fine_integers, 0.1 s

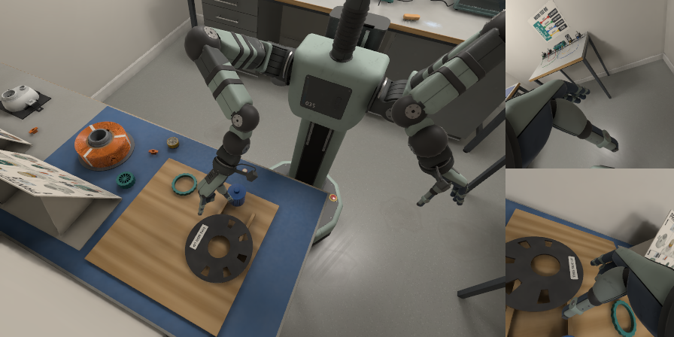R 563 -143 931, 17 21 -96, 83 -56 2, 58, tips 12 -9 104, 12 86 105, 5 36 62, -8 34 55. L 330 379 1041, 25 16 -96, 54 -84 0, 81, tips 13 10 103, 18 -89 104, 3 -89 105, -11 -90 102. Base. Camera 838 105 1631, -52 -25 -82, -47 88 2
56258,-14338,93126,-26622,-14094,-3745,5751,1243,-876,10378,1234,8642,10466,534,3629,6207,-829,3413,5530,33021,37884,104079,-29028,-8493,-4375,8060,1259,1027,10332,1776,-8897,10428,333,-8946,10526,-1057,-9014,10208,0,0,0

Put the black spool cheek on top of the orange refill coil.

57402,-9215,93258,-26867,-12945,-3534,5725,1264,-831,10394,1234,8755,10463,536,3631,6218,-828,3438,5503,33010,37867,104090,-29034,-8494,-4374,8060,1259,1026,10333,1776,-8897,10428,333,-8946,10526,-1057,-9014,10208,-1,0,0
